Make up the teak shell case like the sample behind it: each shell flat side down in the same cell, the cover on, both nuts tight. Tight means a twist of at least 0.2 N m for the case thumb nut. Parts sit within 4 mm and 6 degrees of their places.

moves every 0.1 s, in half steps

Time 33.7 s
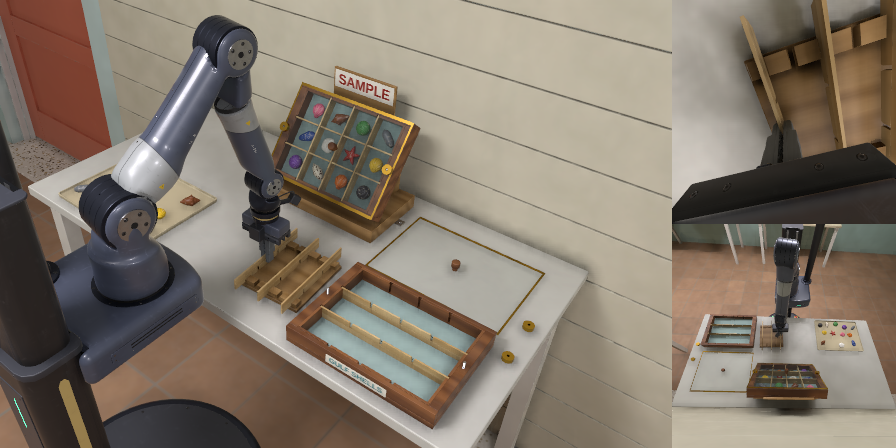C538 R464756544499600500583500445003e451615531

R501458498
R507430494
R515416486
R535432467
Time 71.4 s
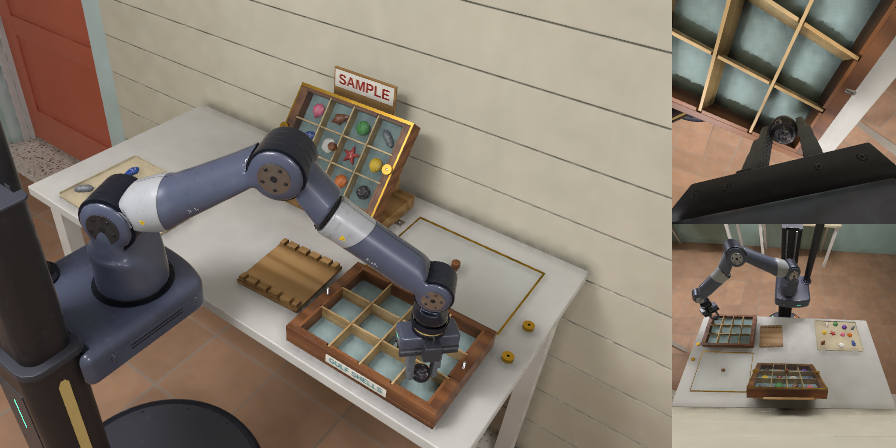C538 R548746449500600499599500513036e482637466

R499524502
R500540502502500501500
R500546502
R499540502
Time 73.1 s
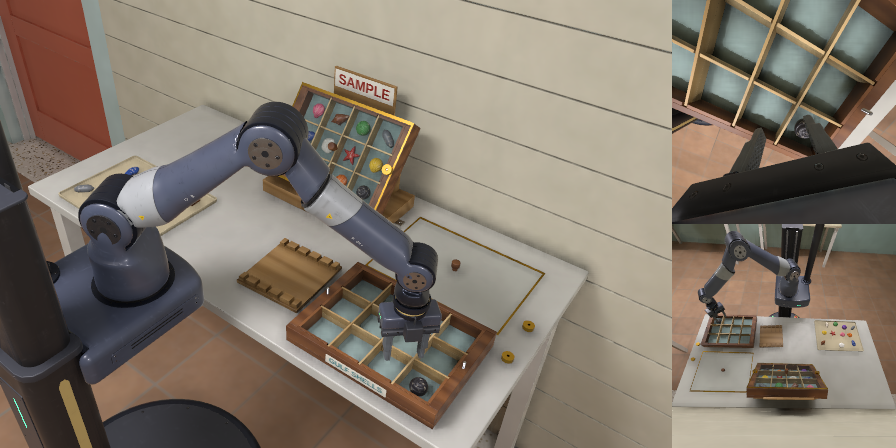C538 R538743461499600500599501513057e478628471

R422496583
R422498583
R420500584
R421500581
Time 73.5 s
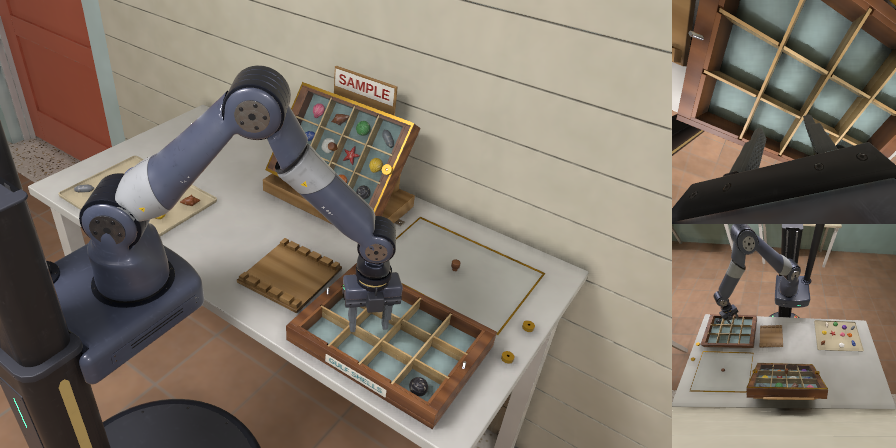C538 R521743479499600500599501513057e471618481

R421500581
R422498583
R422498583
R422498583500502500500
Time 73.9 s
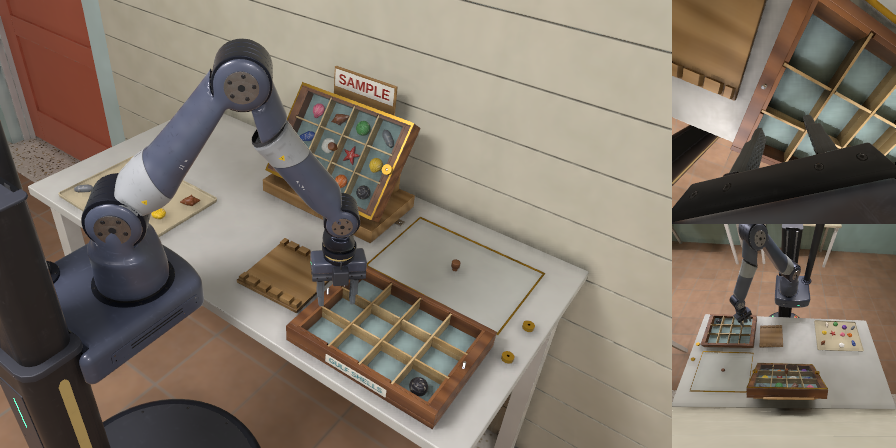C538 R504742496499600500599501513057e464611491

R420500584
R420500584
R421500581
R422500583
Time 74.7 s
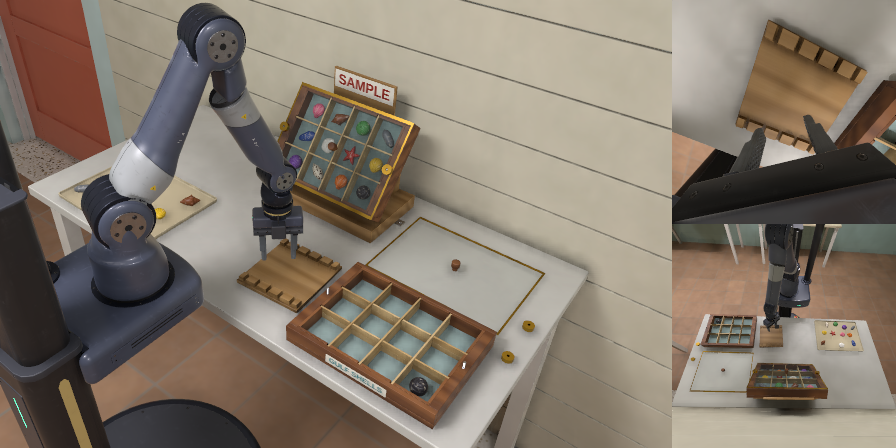C538 R470742532499600499599501512057e448604515

R420500584
R422500583
R422500583
R422500583
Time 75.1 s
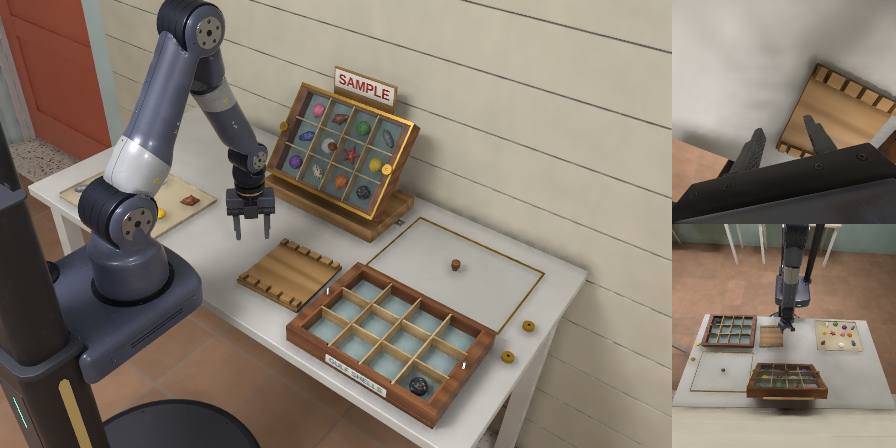C538 R453743550500600499599500512057e437604526

R422500583
R422498585
R422498583
R420500584
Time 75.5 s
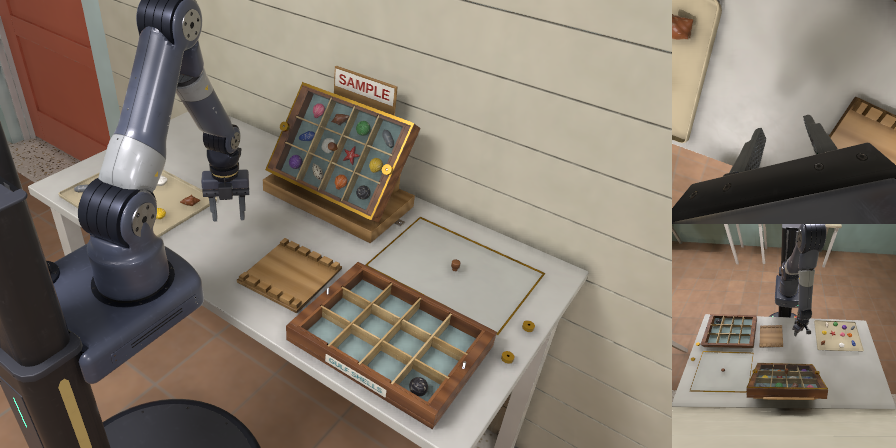C538 R436742568500600499599500512057e425606536

R422500585
R422498585
R422498583
R422500583
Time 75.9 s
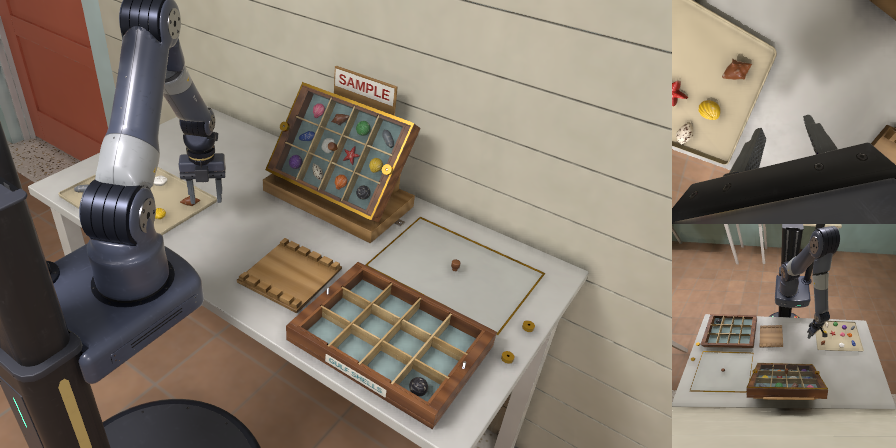C538 R419743586500600499599500512057e414609544

R422498583
R422498583
R422498583
R423500581
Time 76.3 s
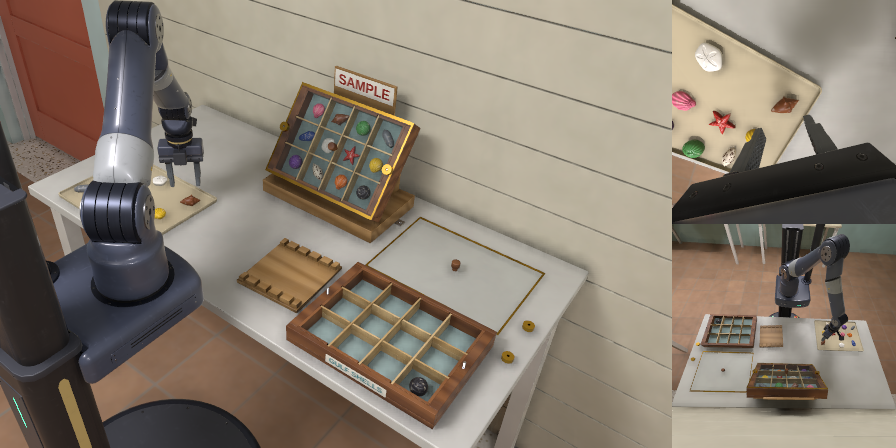C538 R402743604500600499599500512057e404616552

R423498581
R423498581
R425498578502500501500
R431502571
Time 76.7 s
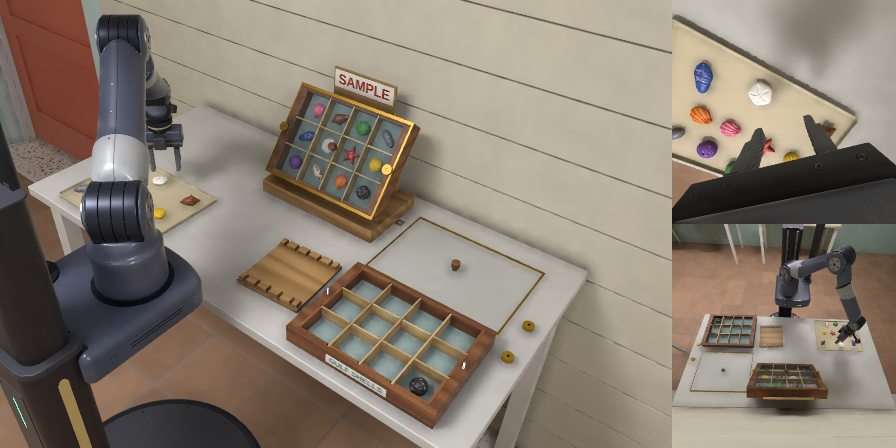C538 R386743622500600500599500512057e395625559

R441508560
R462518538500500502500
R482524519
R497516505
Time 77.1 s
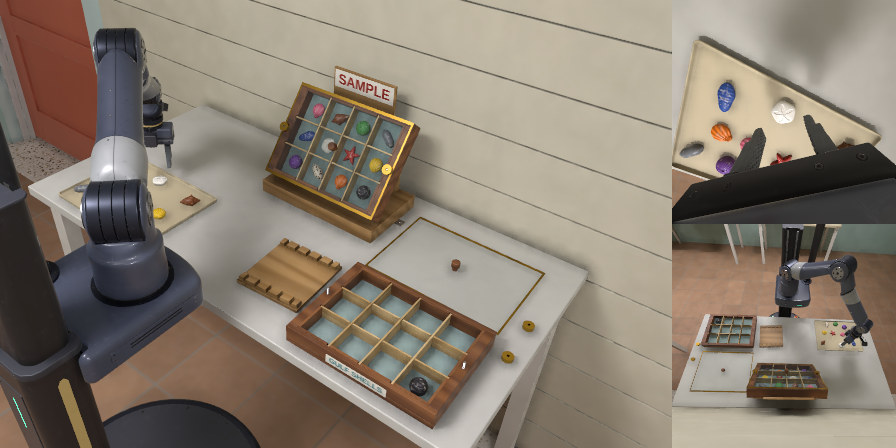C538 R379747629499600499599501512057e390634564

R500504500
hold
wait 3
R501498496
R503498495
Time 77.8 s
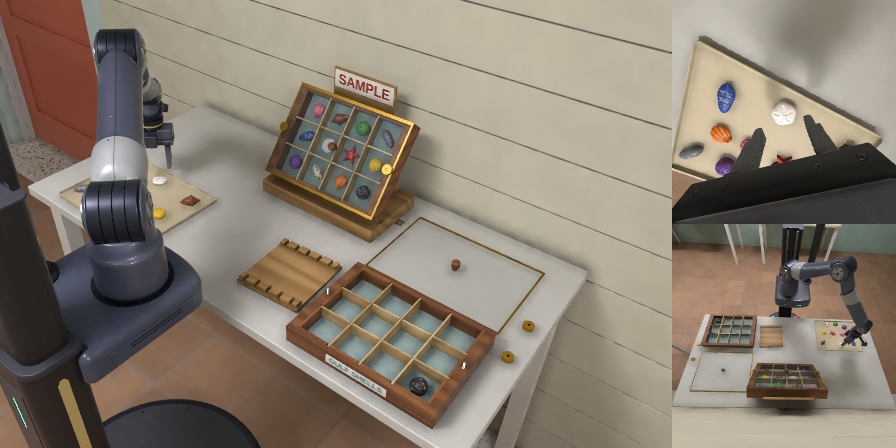C538 R379747629499600500599501512057e390634565

hold
hold
hold
R502512500500502500500
R500528500
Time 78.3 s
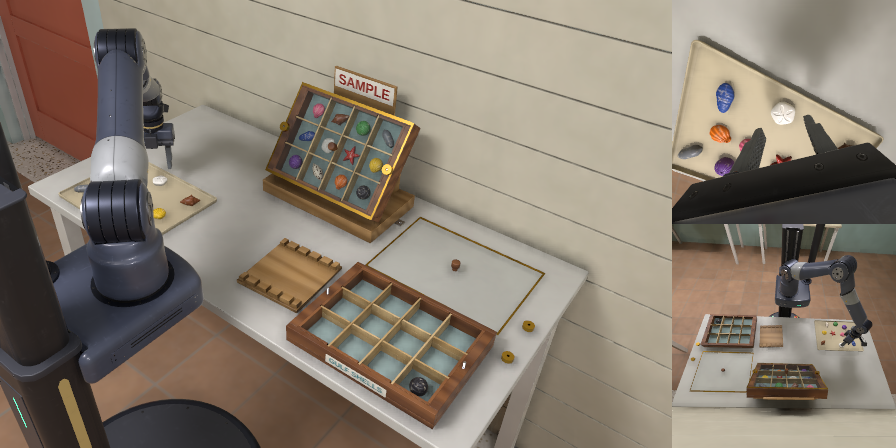C538 R379748629499600500599501511057e390635565

R500544500500502500500
R500552502502504500500
R500544500
R500526500
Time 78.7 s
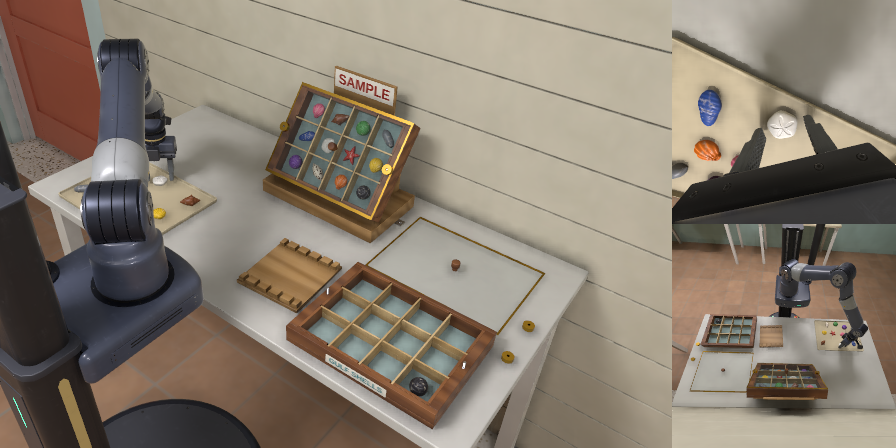C538 R379758630499600500600501509057e389642568

R500510500
hold
hold
R500498498500500500481
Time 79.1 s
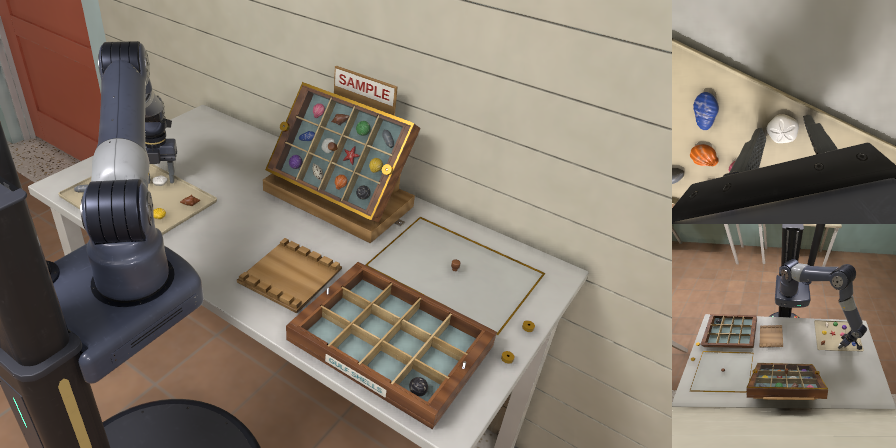C538 R379760630499600500600501509057e389643569

hold
hold
hold
hold
hold
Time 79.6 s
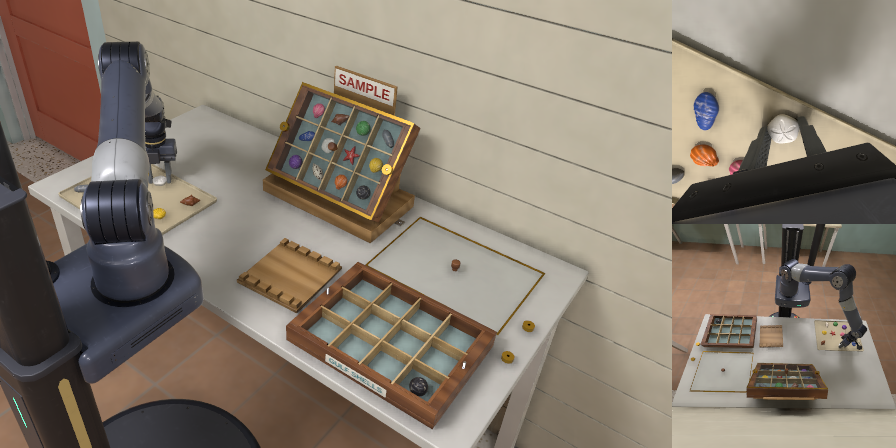C538 R379760630499600500600501509041e389643569

R501476498500500500496
R503454495
R510430489
R520420481
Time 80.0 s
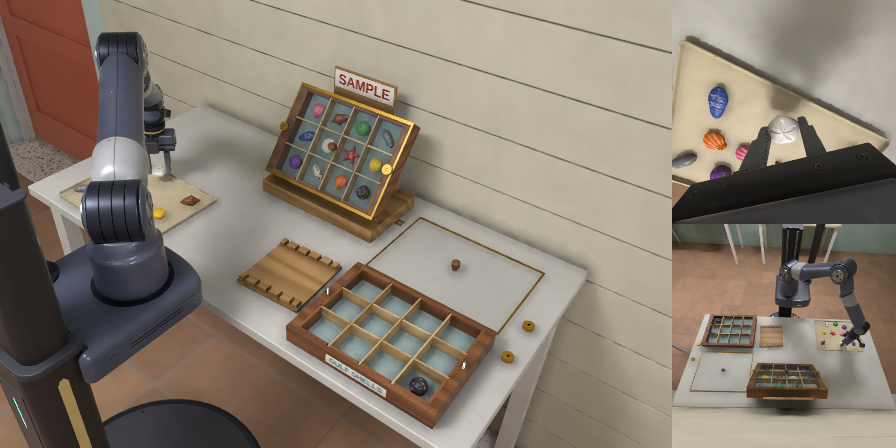C538 R380749629499600500600501509041e390637566

R541436459
R565464437
R578486425
R582494422
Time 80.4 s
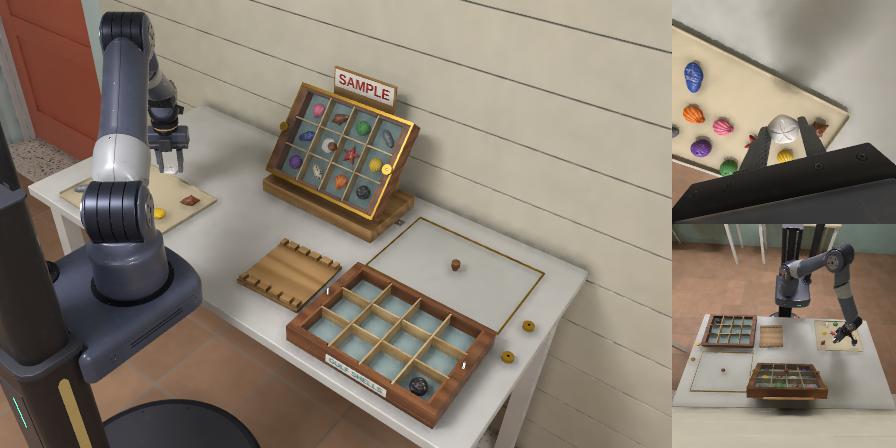C538 R394742616499600500600501509041e397623558

R584498422
R584500422500498500500
R584500422
R584498422
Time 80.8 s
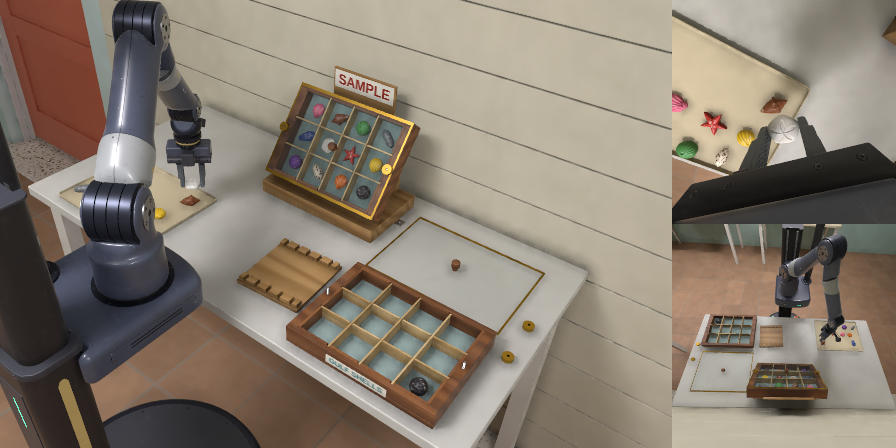C538 R412742599498600500599502510041e407615551

R585498419
R583498420
R583498420
R584498422500498498500
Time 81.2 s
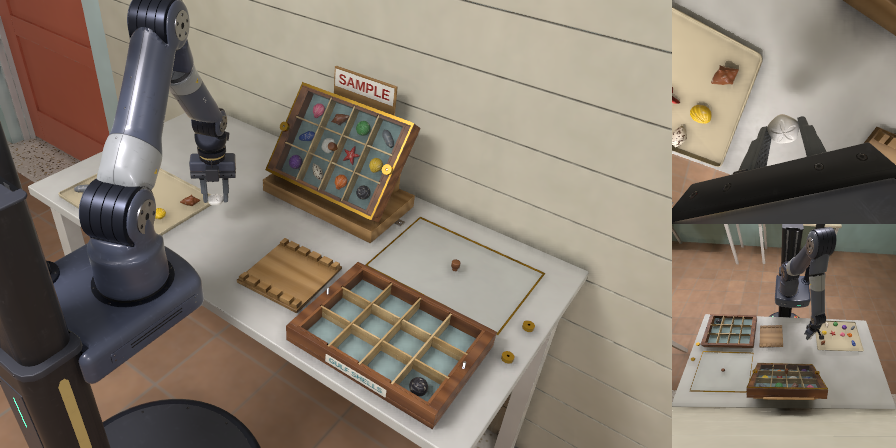C538 R430742582498600501599502510041e418610544

R584500422
R584500422
R585500419
R585498419
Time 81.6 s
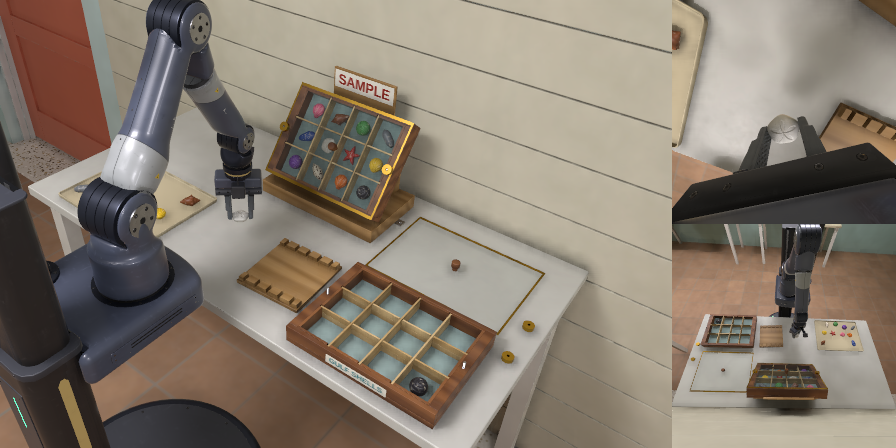C538 R448742565498600501599502511041e430607535

R584498422
R584500422
R585500419498498499500
R586498421
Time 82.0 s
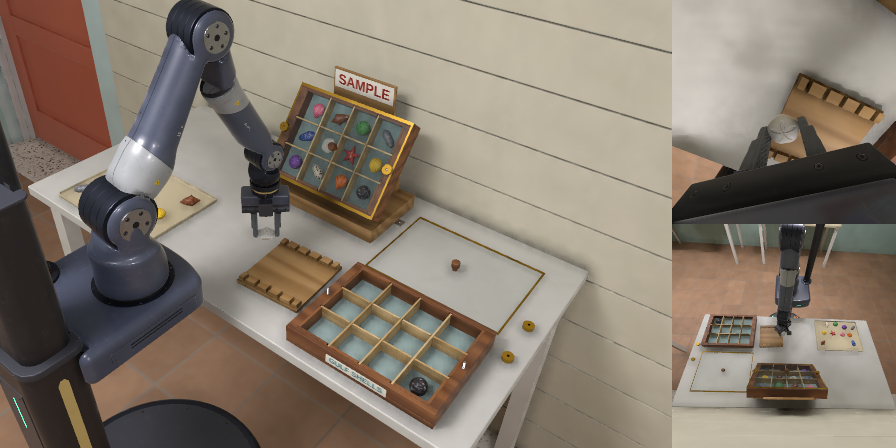C538 R466742548498600500599502512041e441606526

R586498421
R586500421500500498500
R584500422
R584500422
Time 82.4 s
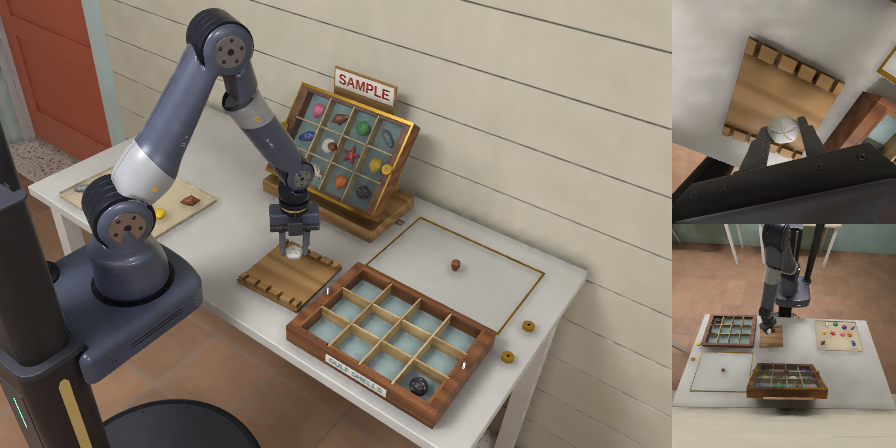C538 R483742531499600501599501512041e451607515

R586498421
R586498421
R585500419498498499500
R584500422
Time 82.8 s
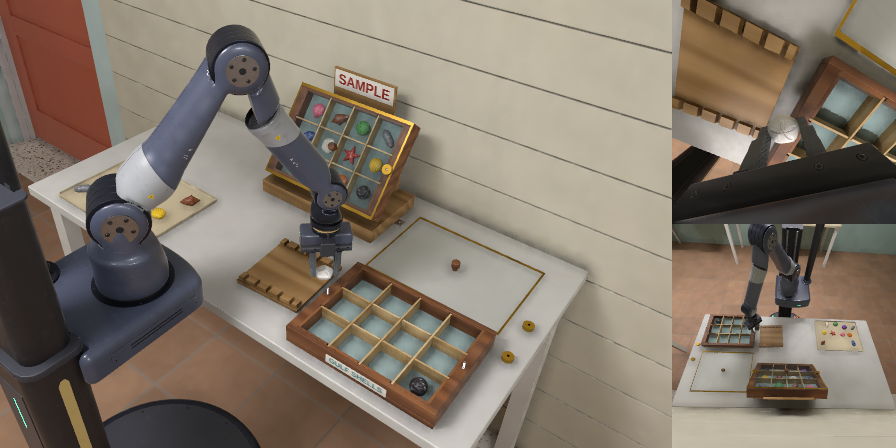C538 R502742514499600500599501513041e460610504

R584498424
R584498422
R582500422
R578500425500498500500
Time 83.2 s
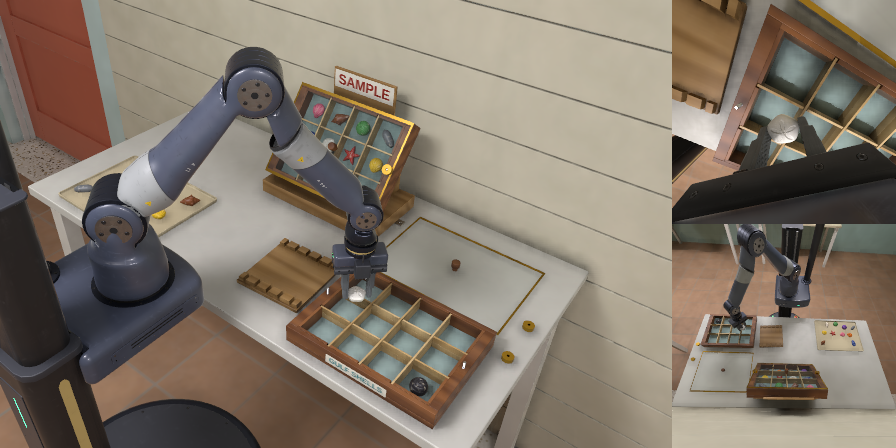C538 R519742498499600500599501513041e468615494

R569508436
R554516450
R528520472
R510518489
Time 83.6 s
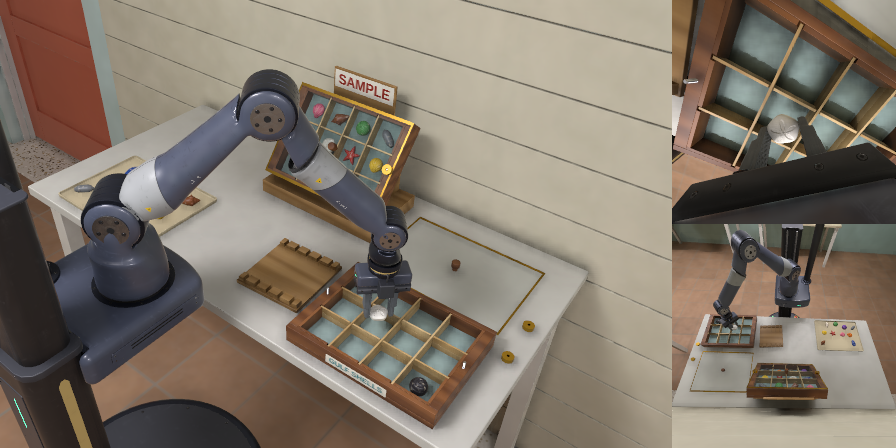C538 R529746489498600501599502514041e475622487

hold
R498502500
hold
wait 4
R496498501
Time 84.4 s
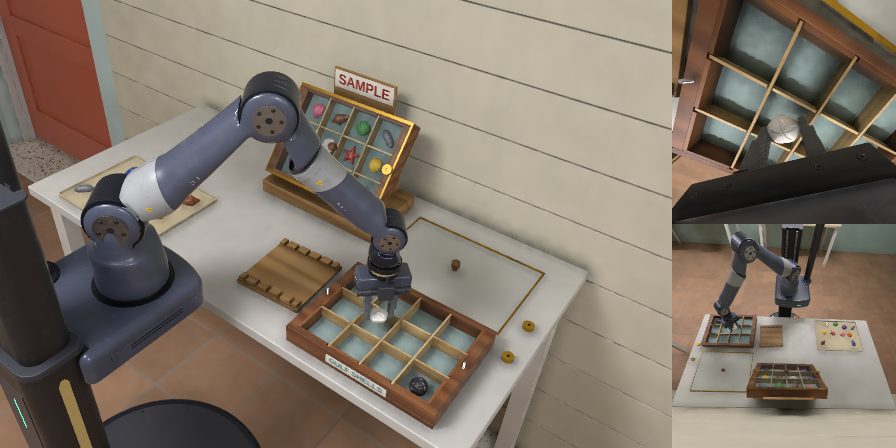C538 R529747489499600500599501514041e475623487

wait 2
R498500500
hold
R498502500
R498510500
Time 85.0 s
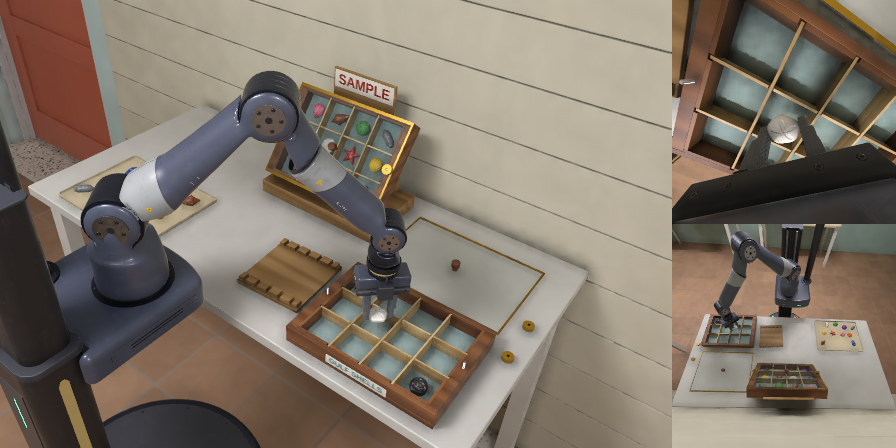C538 R529747489499600500599501514041e475623488

R498522500
R498538500500500498500
R498546499
R498538499
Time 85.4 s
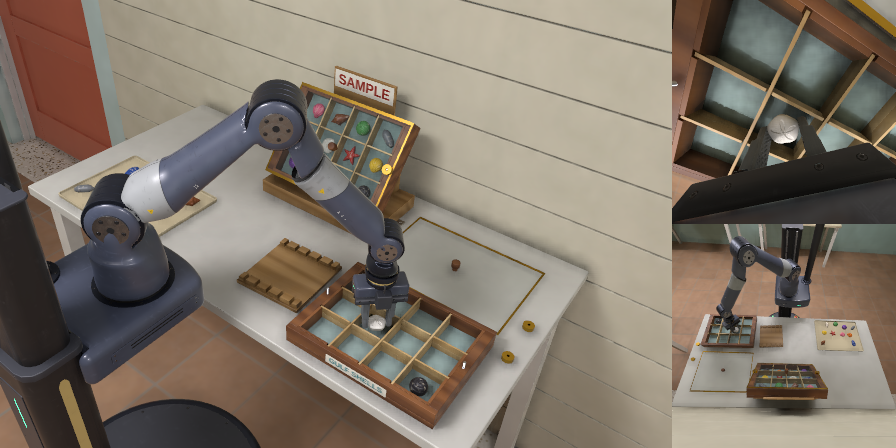C538 R529754489499600500599501514041e479628488

R498524499500500500510
R500510500500500500506
hold
hold
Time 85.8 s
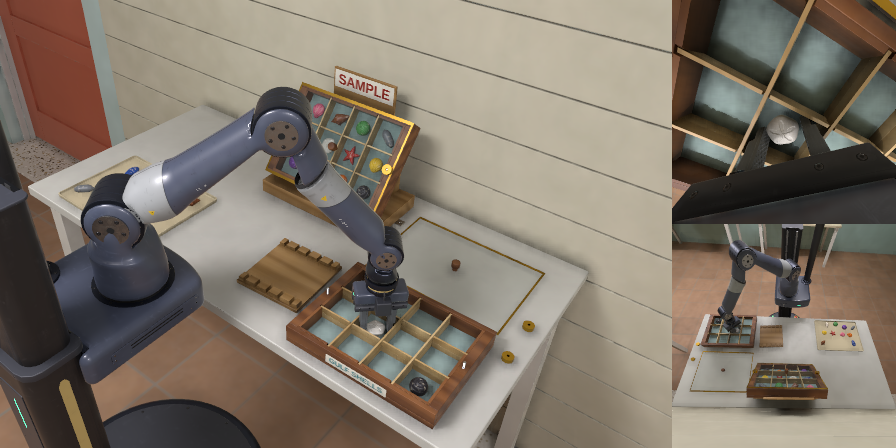C538 R529758489499600500599501514047e480630488

hold
hold
R498478500
R496456501
R489438505
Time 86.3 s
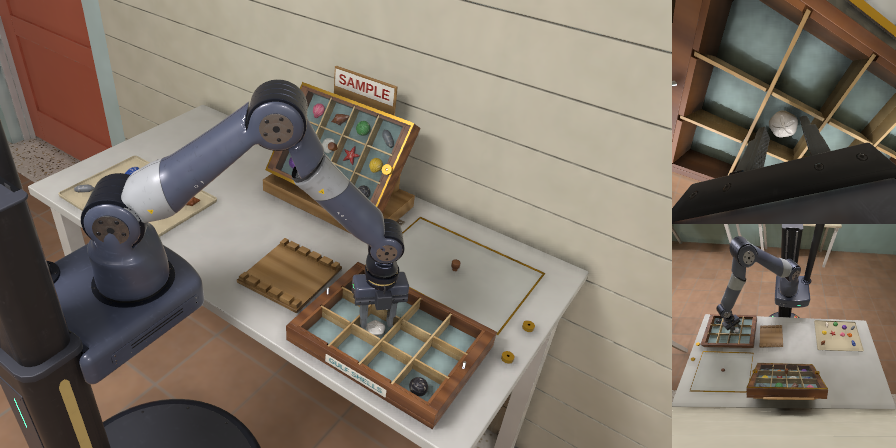C538 R528752489499600500599501514047e478627488

R479430514500500500511
R454448532
R429474548500498500500
R414492560500496500500
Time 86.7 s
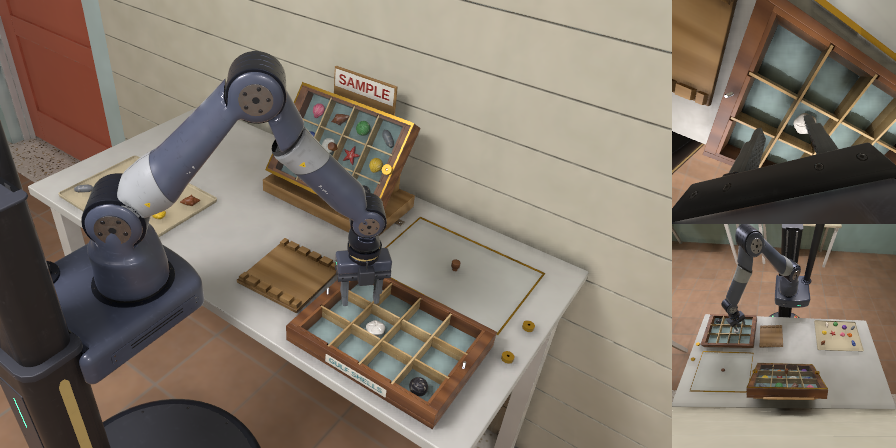C538 R517743497500600500599500515058e469616491

R411498563
R409500566500498500500
R409498566500498500500
R407498564502496501500
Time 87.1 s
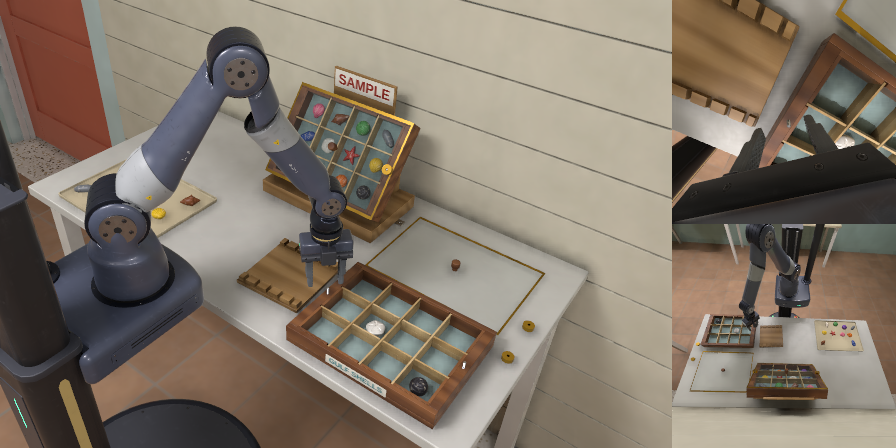C538 R498742511500600500599500517058e461609500

R409500564
R409500564500498500500
R409500564500498500500
R407500564500496502500
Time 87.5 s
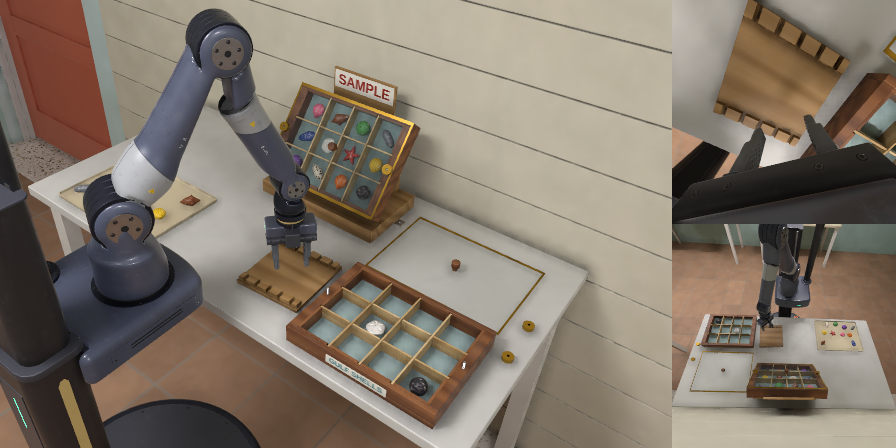C538 R478743525500600500598500519058e452605510

R409498566
R409498566502498501500
R407500566502498501500
R409500566502496501500
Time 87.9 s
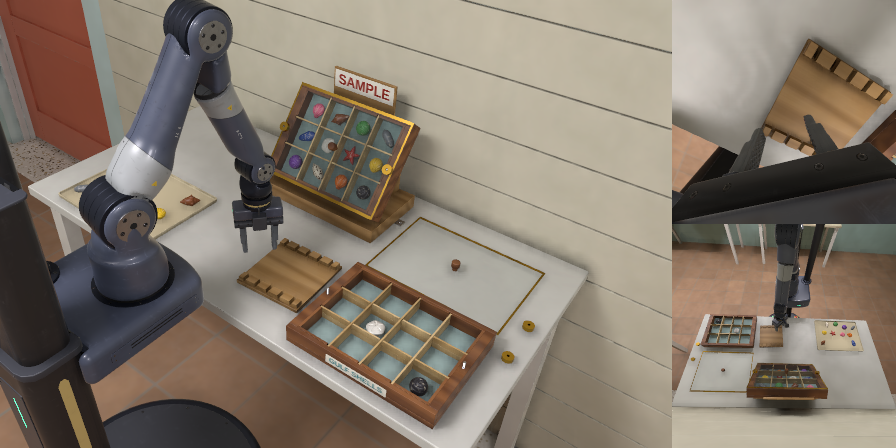C538 R458743539500600500598500521058e441603520

R407500564
R409500564500498502500
R409500566500498502500
R407500566
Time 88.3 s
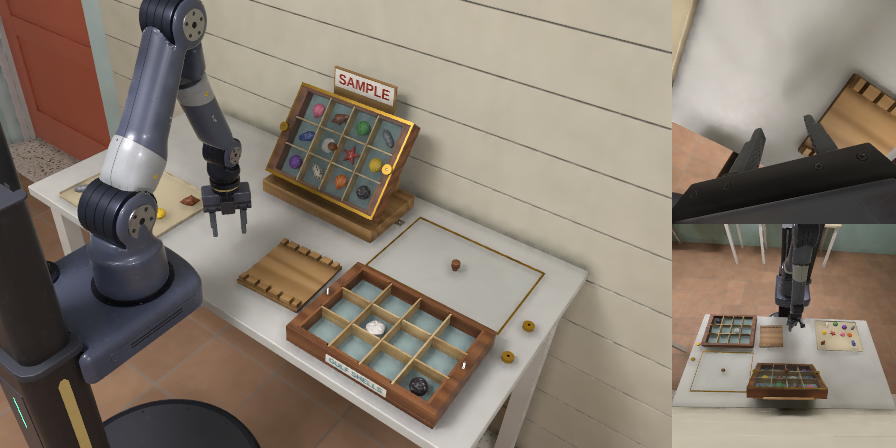C538 R438743553500600500597500523058e429603530

R407500564502496501500
R409498566
R410498568500498502500
R409500566500498502500
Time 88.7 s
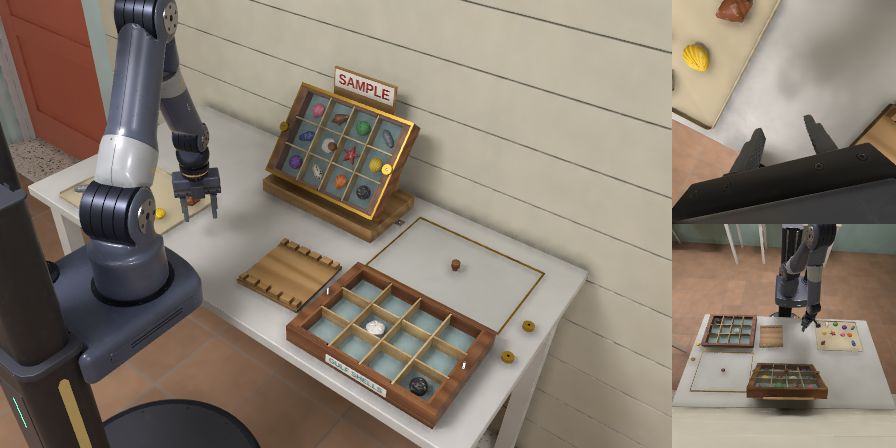C538 R419742567500600500597500525058e415604537

R409500566500496502500
R409500566
R409498566500498502500
R409498564500498502500
